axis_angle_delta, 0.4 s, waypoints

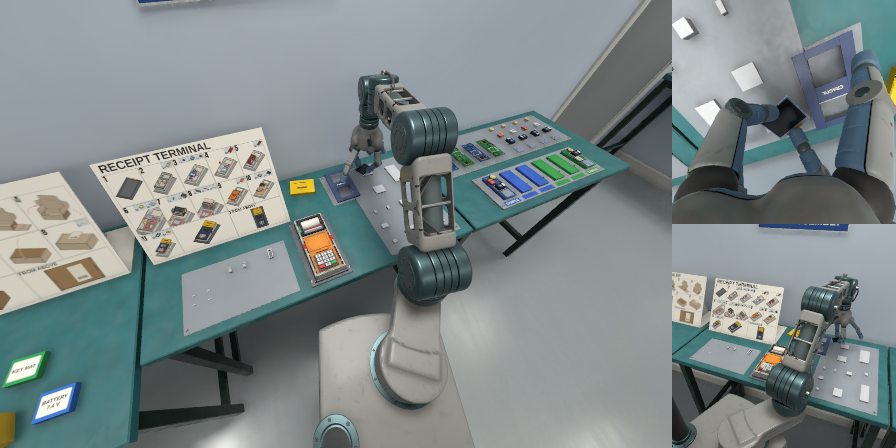R 680 15 77, 0 0 -100, 75 66 0, 28, tips 0 -23 158, 109 0 150, 0 24 158, -109 0 150. Base. Camera 13 158 636, 59 -4 -81, -6 -100 0

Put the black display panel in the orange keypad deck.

position: -5.6 3.5 0.1; rotation: 0.00 0.01 1.00 31.2; gripper: 1.2; thumb: 0.0 0.5 -0.2; index: -0.2 0.0 0.1; middle: 0.0 -0.7 -0.3; ring: -0.1 0.0 0.0
base: 0.0 0.0 0.0
